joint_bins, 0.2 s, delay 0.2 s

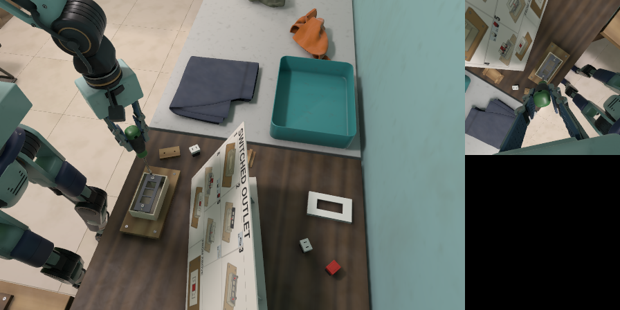R joints -8 17 4 121 -1 41 -127, 424 81 1048, 1 1 -100, -65 -76 -2, 31. Torso joints 455. Base. Camera 723 -289 1601, -11 54 -83, 98 18 -1

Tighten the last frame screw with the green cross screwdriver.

131 128 131 128 127 127 114 38 128 128 128 128
